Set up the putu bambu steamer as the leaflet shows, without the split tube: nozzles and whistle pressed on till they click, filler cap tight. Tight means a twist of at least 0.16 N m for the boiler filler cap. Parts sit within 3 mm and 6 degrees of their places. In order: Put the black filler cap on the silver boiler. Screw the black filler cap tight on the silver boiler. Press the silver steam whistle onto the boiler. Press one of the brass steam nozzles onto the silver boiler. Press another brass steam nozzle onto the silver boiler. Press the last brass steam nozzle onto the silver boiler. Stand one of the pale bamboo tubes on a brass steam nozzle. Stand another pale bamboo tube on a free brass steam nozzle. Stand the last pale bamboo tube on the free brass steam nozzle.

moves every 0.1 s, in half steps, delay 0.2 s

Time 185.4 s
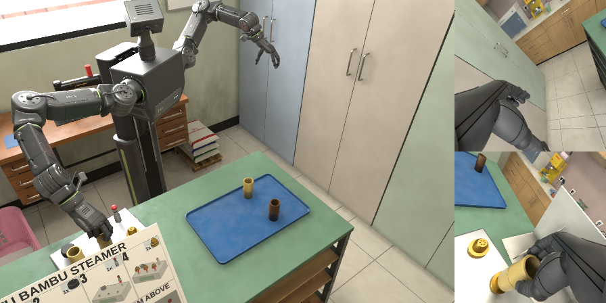C538 R411689400500600500589500455029t513518604i520560605m504559605r491535547l482535542e351628470 L548659617500600500411500545081t513510603i518411604m503410605r489410602l476412586e474616681

hold
R499510502
hold
hold
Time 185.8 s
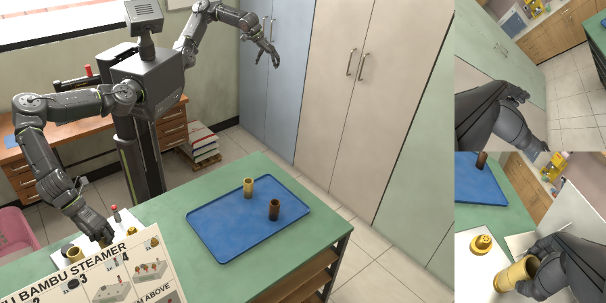C538 R411694401500600500589500454029t513518604i520560605m504558605r491535547l482535542e351630469 L548659617500600500411500545081t513510603i518411604m503410605r489410602l476412586e474616681

hold
Rt501517496i498491498m501492498
R498502499t499500500i500500501m500499500
R498500499t500499500i500501500m500501500
Rt500499500i500502500m499502500
R500498500t500499500i500502500m500502500
R499494502t500498500i500503500m500503500
Rt500492499i500507499m500508500r500500502l500499503
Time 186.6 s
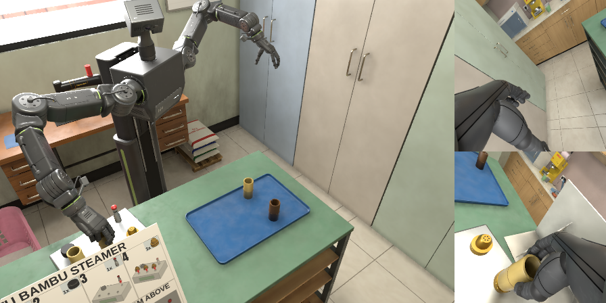C538 R411694401500600500589500455033t513515604i520561606m504560605r491535547l482535542e351630469 L548659617500600500411500545081t513510603i518411604m503410605r489410602l476412586e474616681

R499490502t500490499i500510499m501512500r500499503
R499476502t500493500m501509500r501498504l501498505
R503458504500498500500r500499505l500499502
R520438514500492500500e501480507
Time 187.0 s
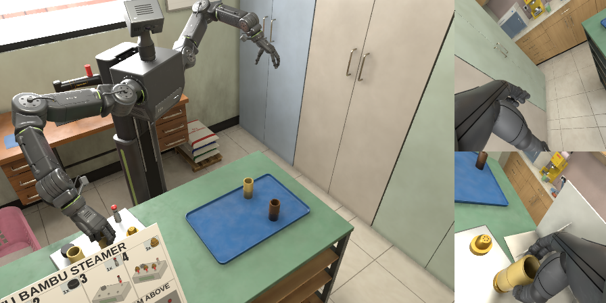C538 R411693401500600500589500455046t513509604i520568605m504567605r491535549l482534544e351629469 L548659617500600500411500545081t513510603i518411604m503410605r489410602l476412586e474616681

R543430530500482500500r500500503l500500501e505482503
R573446552500470500500e512488495
R595472565501460498500r500500502e518502482
R608496574501456498500l500500501
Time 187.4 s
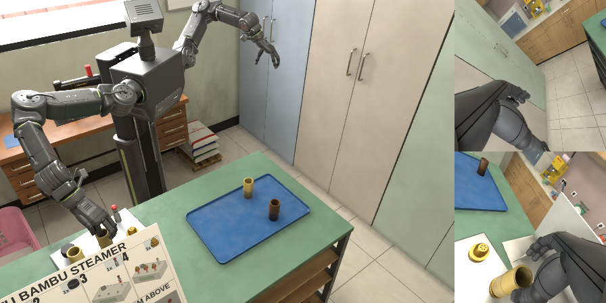C538 R413685402500600500591500458054t513506604i520573605m505572605r491534554l481533547e351627470 L547659617500600500411500545081t513510603i518411604m503410605r489410602l476412586e474616681

R614508577501454498500l500500501
R615514579500452500500l500500501
R615516579500452500500l501500501
R615516579501452498500l501500501
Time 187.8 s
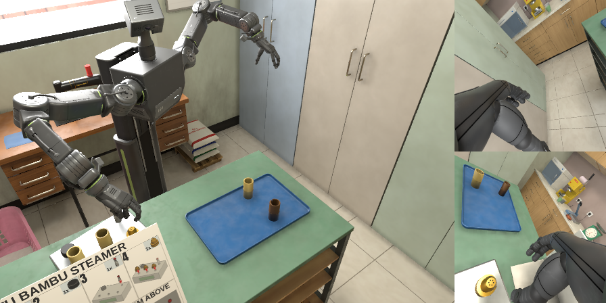C538 R430682413500600500598500479054t513506604i520573605m505572605r492534555l482533548e354628466 L548659617500600500411500545081t513510603i518411604m503410605r489410602l476412586e474616681

R615514579501454498500
R615514579501456498500l500500501
R615516579501460498500
R615518579501470498500
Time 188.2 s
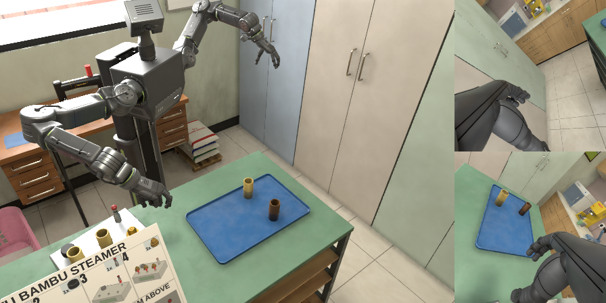C538 R449685425499600500600501506054t513506604i520573605m505572605r492534556l482533549e362635458 L548659617500600500411500545081t513510603i518411604m503410605r489410602l476412586e474616681

R612520580
R609522581499498497500
R608526583498510499500
R608526583499518497500
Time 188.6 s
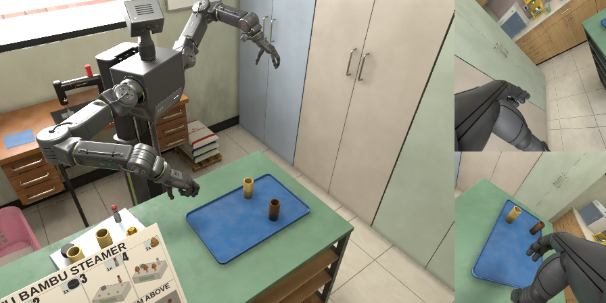C538 R468688438499600501597500525054t513506604i520573605m505572605r492534556l482533550e375649450 L548659617500600500411500545081t513510603i518411604m503410605r489410602l476412586e474616681

R608528583499524497500
R608528583499526497500
R608530583500526500500
R610528584501528498500
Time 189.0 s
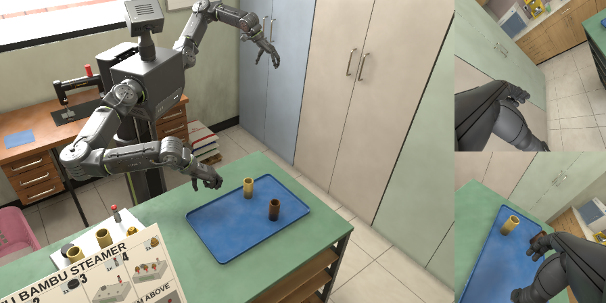C538 R486693450500600500598500517054t513506604i520573605m505572605r492534556l482533550e390662447 L548659617500600500411500545081t513510603i518411604m503410605r489410602l476412586e474616681

R608530583501528498500
R605530581499528497500e618530523
R599530576498526499500e612518527
R581528562498520499500e591502523
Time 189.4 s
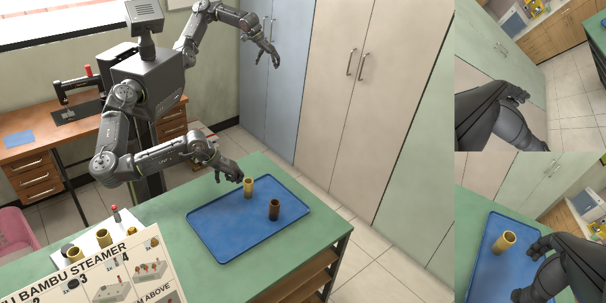C538 R504698464499600501600501502054t513506604i520573605m505572605r492534556l482533550e410672448 L548659617500600500411500545081t513510603i518411604m503410605r489410602l476412586e474616681

R559526547498516499500e569496519
R533518528e538494510
hold
hold
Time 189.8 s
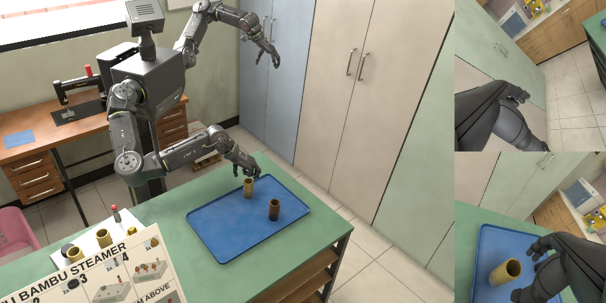C538 R519703475499600500599501490054t513506604i520573605m505572605r492534556l482533550e426674452 L548659617500600500411500545081t513510603i518411604m503410605r489410602l476412586e474616681

R498500499
hold
hold
hold
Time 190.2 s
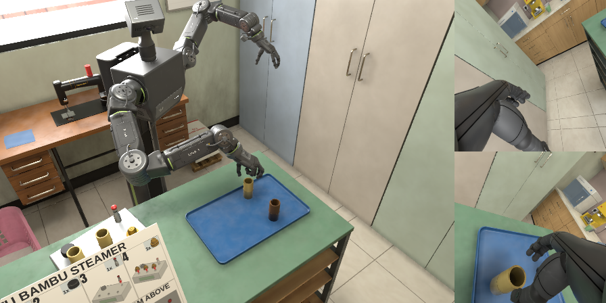C538 R521704476500600500599500488054t513506604i520573605m505572605r492534556l482533550e428673452 L548659617500600500411500545081t513510603i518411604m503410605r489410602l476412586e474616681

R496512498
R496528498
R496544498
R496552498
R497550501
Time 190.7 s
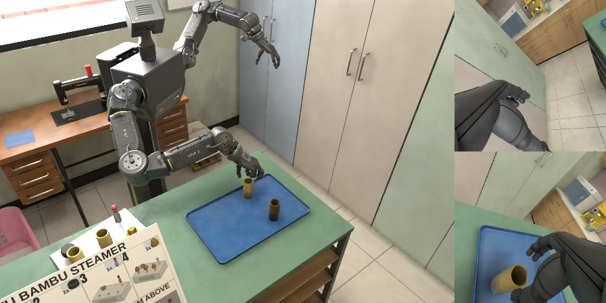C538 R521707476500600500599500488054t513506604i520573605m505572605r492534556l482533550e428674453 L548659617500600500411500545081t513510603i518411604m503410605r489410602l476412586e474616681

R497540501
R497526501
hold
hold
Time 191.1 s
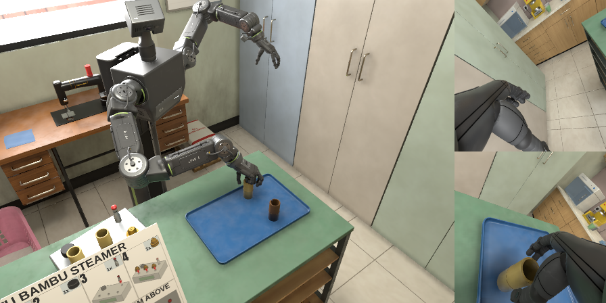C538 R521714476500600500599500488054t513506604i520573605m505572605r492534556l482533550e426677453 L548659617500600500411500545081t513510603i518411604m503410605r489410602l476412586e474616681

hold
hold
Rt500506500i500494500m500495500
hold
Ri500494500
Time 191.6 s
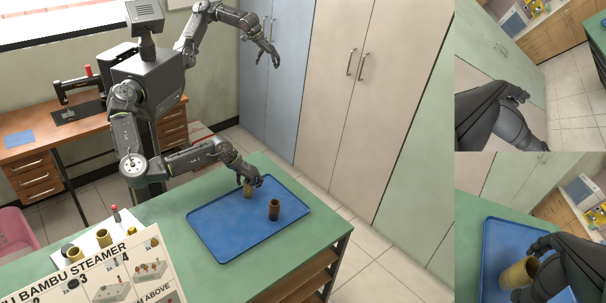C538 R520715476500600500599500488054t513506604i520573605m505572605r492534556l482533550e426678454 L548659617500600500411500545081t513510603i518411604m503410605r489410602l476412586e474616681

Rt500505500i500495500m500495500
Rt500504500i500495500m500495500
Rt500504500i500495500
Rt500504500i500496500m500496500
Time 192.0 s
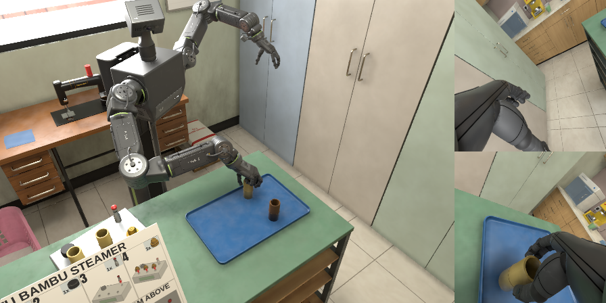C538 R520715476500600500599500488040t513512604i520565605m505566605r492534556l482533550e426678454 L548659617500600500411500545081t513510603i518411604m503410605r489410602l476412586e474616681

Rt500504500i500496500m500496500
Rt500504500i499496500m500496500
Rt500504500i499498500m500498500
Rt501517496i499493498m500493497r500500498l500500498
Rt502529491i499488497m500488496
R495490497t503532489i498485496m499486495r500500497l501500498
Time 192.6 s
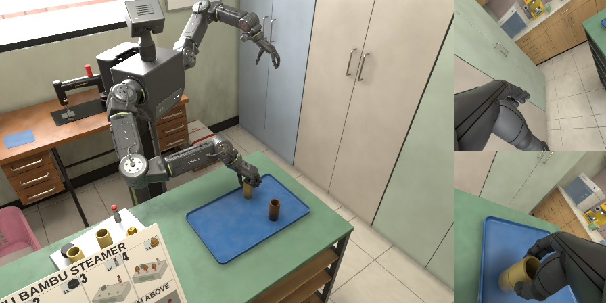C538 R520715476500600500599500488032t513515605i520560605m505561605r492534556l482533550e426678454 L548659617500600500411500545081t513510603i518411604m503410605r489410602l476412586e474616681

R491474496t503532488i498484495m499484494l501501498
R473458482m499483494r500500498
R446450464i498483495r500500498l500500498
R419448447r500500498l500500498
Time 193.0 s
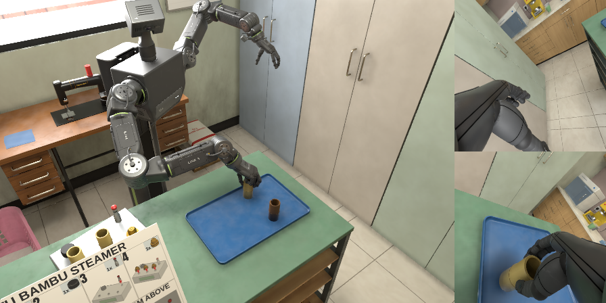C538 R520714476500600500599500488029t513518604i520560605m505561605r492534553l482533548e426677453 L548659617500600500411500545081t513510603i518411604m503410605r489410602l476412586e474616681

R399452434
R391456428r500500498l500500498
R387460426
R387462426
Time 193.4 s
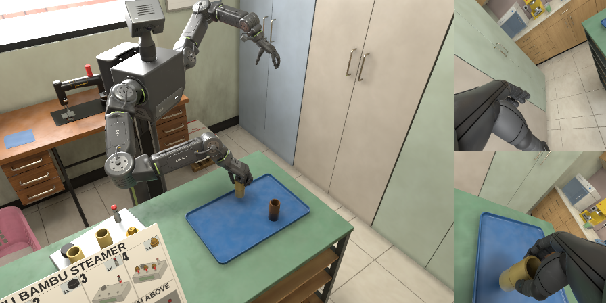C538 R510706469500600500599500488028t513518604i520559605m504560605r492534551l482534545e415672449 L548659617500600500411500545081t513510603i518411604m503410605r489410602l476412586e474616681

R387462426r500501498l500501499
R387462426
R387462426
R387462426
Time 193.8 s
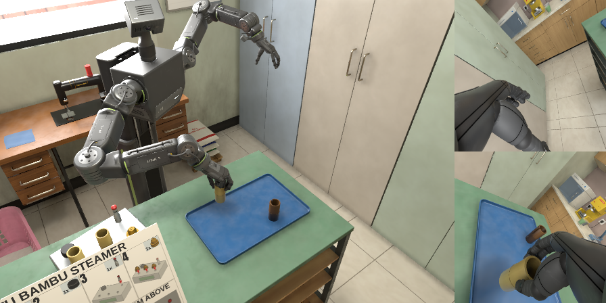C538 R492700457501600500599499488028t513518604i520559605m504560605r492534549l482534544e395663446 L548659617500600500411500545081t513510603i518411604m503410605r489410602l476412586e474616681

R388462424
R388464424
R388464424
R387464426e420438548
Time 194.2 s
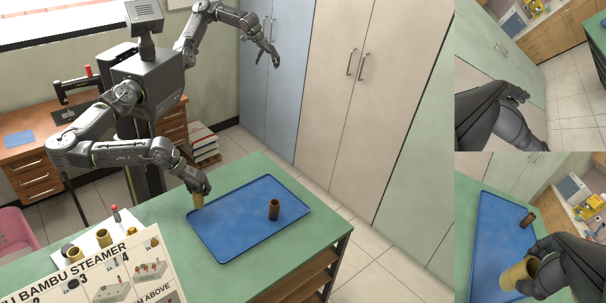C538 R474694445500600500599500488028t513519604i520559605m504560605r492535548l482535543e376650450 L548659617500600500411500545081t513510603i518411604m503410605r489410602l476412586e474616681

R387464426e429452548
R387464426
R385466425
R386468428
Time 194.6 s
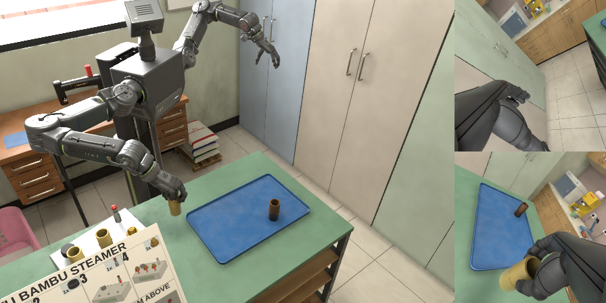C538 R456689433500600500599500488028t513519604i520559605m504560605r492535548l482535543e362639457 L548659617500600500411500545081t513510603i518411604m503410605r489410602l476412586e474616681

R390470430
R403478438500500500500
R426492452t502531488r500501499l500501499
R451500469
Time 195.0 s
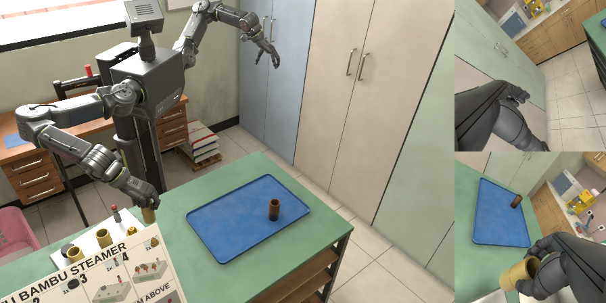C538 R440684422500600500599500488028t513519604i520559605m504560605r492535548l482535543e354635464 L548659617500600500411500545081t513510603i518411604m503410605r489410602l476412586e474616681

hold
hold
hold
hold
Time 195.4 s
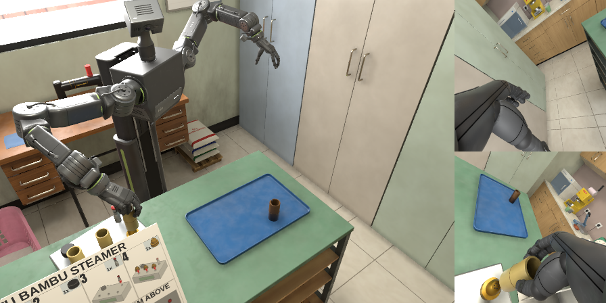C538 R428683414501600500599499488028t512519604i520559605m504561605r492535547l481535542e352635466 L548659617500600500411500545081t513510603i518411604m503410605r489410602l476412586e474616681

hold
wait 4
R494514513
R488526519
R486536520
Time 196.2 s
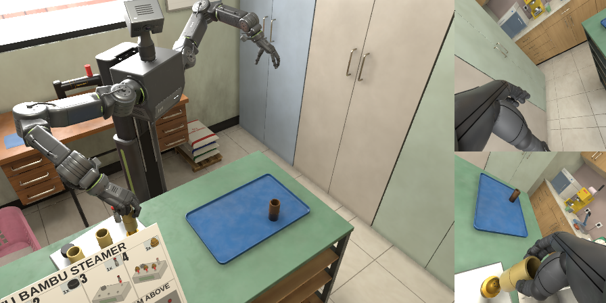C538 R428683414500600500599500488028t512519604i520559605m504561605r492535547l481536542e352635466 L548659617500600500411500545081t513510603i518411604m503410605r489410602l476412586e474616681

R488538514
R494536508
R496534503
R499532502
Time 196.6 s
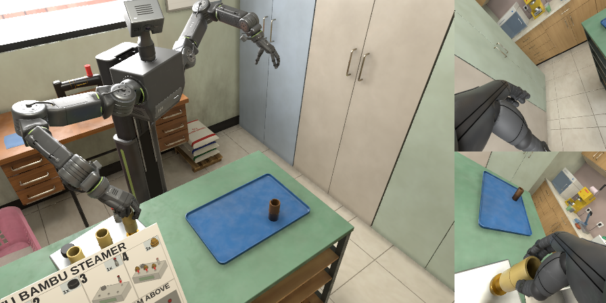C538 R426689417500600500599500488028t512519604i520559605m504561605r492535547l481536542e350635468 L548659617500600500411500545081t513510603i518411604m503410605r489410602l476412586e474616681

R499528502
R499520502
hold
hold
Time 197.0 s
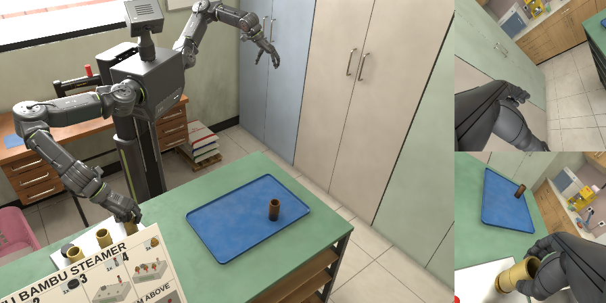C538 R426694417500600500599500488028t512519604i520559605m504561605r492535547l481536542e350636468 L548659617500600500411500545081t513510603i518411604m503410605r489410602l476412586e474616681

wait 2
Rt501516496i499492498m501491497
R500502500t500501500i500499500m500499500
Rt500499500i500501500m500501500
R497500501t500499500i500502500m499502500
R497498501t500499500i500502500m500502500
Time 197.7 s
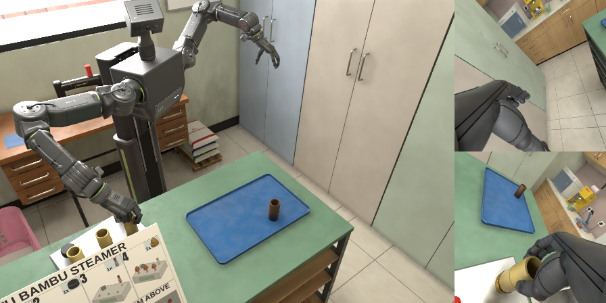C538 R426694417500600500599499488030t512517604i520559605m505561605r492535547l481536542e350636467 L548659617500600500411500545081t513510603i518411604m503410605r489410602l476412586e474616681

Rt500498500i500503500m500503500
R499494502t500491499i500509500m500508500r500500502l500499503
R499492502t500489500i500512500m501511500r500499503l500499502
R499478502t500492500i500509500m501507500r500498506l501498505
